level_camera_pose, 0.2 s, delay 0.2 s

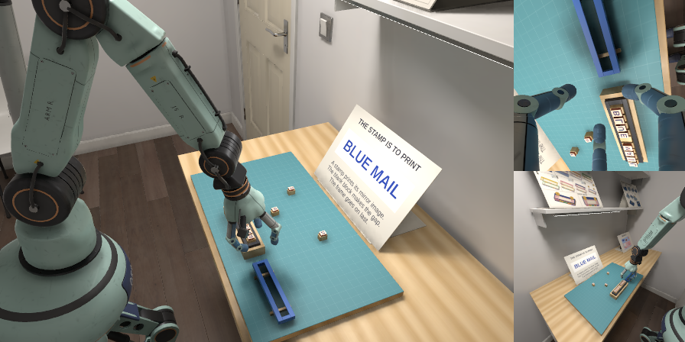R -18 655 621, 26 96 4, -85 21 48, 66, tips 0 -41 147, 35 20 147, -35 21 146. Base. Camera 755, -2 60 80, 100 3 0
R495664405526596504415521548066t500500500i500500500m500500500 B500500500

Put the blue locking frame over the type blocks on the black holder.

R504668384505600500422504563066
